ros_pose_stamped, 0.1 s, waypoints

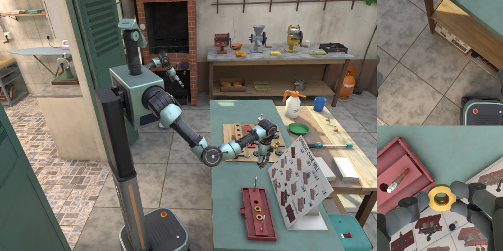R 518 -475 178, 3 1 -100, 93 38 3, 22, tips 0 -20 144, 12 19 146, -12 19 146. L 542 486 311, 44 0 -90, 0 -100 0, 126, tips 0 75 145, 12 -74 147, -12 -74 147. Base. Camera -335 -1193 1100, 42 73 -53, 86 -52 -4
right_pose: {position: {x: 0.5183, y: -0.4750, z: 0.1778}, orientation: {x: 0.559, y: 0.829, z: 0.014, w: 0.009}}
right_gripper: {position: 0.0219}
right_thumb: {thumb_x: 0.0000, thumb_y: -0.0200, thumb_z: 0.1445}
right_index: {index_x: 0.0115, index_y: 0.0190, index_z: 0.1457}
right_middle: {middle_x: -0.0115, middle_y: 0.0190, middle_z: 0.1459}
left_pose: {position: {x: 0.5417, y: 0.4859, z: 0.3113}, orientation: {x: -0.974, y: 0.000, z: -0.225, w: 0.000}}
left_gripper: {position: 0.1261}
left_thumb: {thumb_x: 0.0000, thumb_y: 0.0751, thumb_z: 0.1454}
left_index: {index_x: 0.0115, index_y: -0.0741, index_z: 0.1465}
left_middle: {middle_x: -0.0115, middle_y: -0.0741, middle_z: 0.1465}
base: {forward: 0.0000, left: 0.0000, turn_left: 0.000}

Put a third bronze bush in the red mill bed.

right_pose: {position: {x: 0.5184, y: -0.4732, z: 0.1795}, orientation: {x: 0.559, y: 0.829, z: 0.014, w: 0.009}}
right_gripper: {position: 0.0066}
right_thumb: {thumb_x: 0.0000, thumb_y: 0.0009, thumb_z: 0.1359}
right_index: {index_x: 0.0115, index_y: 0.0022, index_z: 0.1388}
right_middle: {middle_x: -0.0115, middle_y: 0.0003, middle_z: 0.1381}
left_pose: {position: {x: 0.5403, y: 0.4870, z: 0.3103}, orientation: {x: -0.974, y: 0.000, z: -0.225, w: -0.001}}
base: {forward: -0.0297, left: -0.0329, turn_left: -0.104}
